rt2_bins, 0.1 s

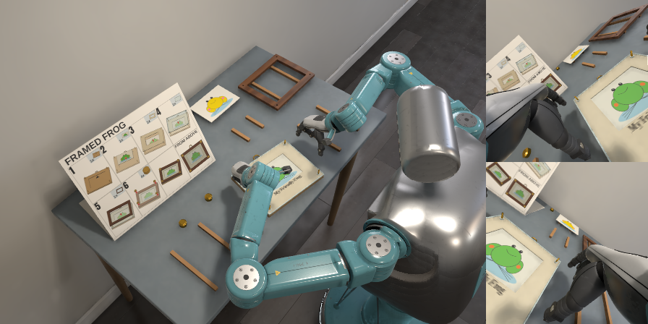R 482 -78 83, 3 8 -100, 98 -20 1, 62, tips 15 -6 124, 15 99 125, 6 44 74. L 535 184 83, 0 -8 -100, -98 20 -1, 62, tips 15 6 125, 15 -99 126, 6 -44 74. Base. Camera 48 779 1234, 38 -46 -80, -77 -63 -1

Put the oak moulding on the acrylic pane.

0 128 128 128 128 128 128 91 128 128 128 128 128 128 128 128 128 128 128 128 128 128 128 90 128 128 128 128 128 128 128 128 128 133 120 128
